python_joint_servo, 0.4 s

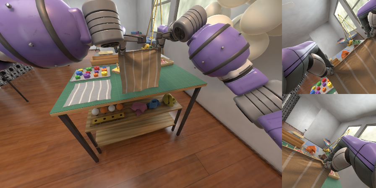R joints 117 26 -49 84 -148 62 -144, 759 -88 262, 59 12 -80, 79 16 60, 0, tips 14 40 125, 22 48 125, 4 50 126, -12 46 122. L joints 143 34 -87 108 33 -83 80, 665 81 262, 60 6 -80, -79 -8 -60, 0, tips 14 -39 125, 22 -50 126, 7 -50 126, -12 -47 122. Torso joints 246. Base. Head 0 37. Camera 219 0 361, 80 0 -60, 0 -100 0
right.servo_j([2.042, 0.452, -0.864, 1.460, -2.579, 1.081, -2.520])
right.gripper.move(0.000)
right.move_thumb(0.014, 0.040, 0.125)
right.move_index(0.022, 0.048, 0.125)
right.move_middle(0.004, 0.050, 0.126)
right.move_ring(-0.012, 0.046, 0.122)
left.servo_j([2.492, 0.595, -1.512, 1.876, 0.580, -1.451, 1.396])
left.gripper.move(0.000)
left.move_thumb(0.014, -0.039, 0.125)
left.move_index(0.022, -0.050, 0.126)
left.move_middle(0.007, -0.050, 0.126)
left.move_ring(-0.012, -0.047, 0.122)
torso.move(0.246)
base.move(0.000, 0.000, 0.000)
head.move(0.000, 0.649)

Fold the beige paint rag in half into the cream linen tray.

right.servo_j([2.121, 0.425, -0.867, 1.422, -2.547, 1.168, -2.523])
right.move_thumb(0.020, 0.078, 0.104)
right.move_index(0.018, 0.026, 0.113)
right.move_middle(0.006, 0.036, 0.118)
left.servo_j([2.538, 0.587, -1.460, 1.864, 0.678, -1.479, 1.334])
left.move_thumb(0.020, -0.079, 0.105)
left.move_index(0.018, -0.026, 0.114)
left.move_middle(0.005, -0.040, 0.120)
left.move_ring(-0.012, -0.048, 0.122)
head.move(0.002, 0.649)
